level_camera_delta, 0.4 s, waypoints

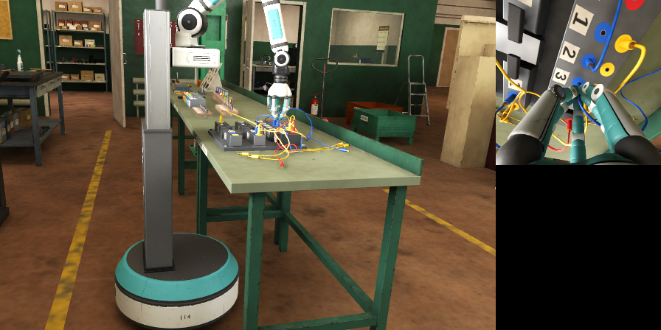R 149 284 1877, 0 100 0, 96 0 -27, 6, tips 0 -10 148, 12 -4 148, 7 9 148, -6 9 148, -11 -4 148. Base. Camera 1259, 1 26 96, 100 -4 0

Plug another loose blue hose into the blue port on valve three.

R500514500500501500494t500502499i496501498m498497498r502497498l504501498 B500499500
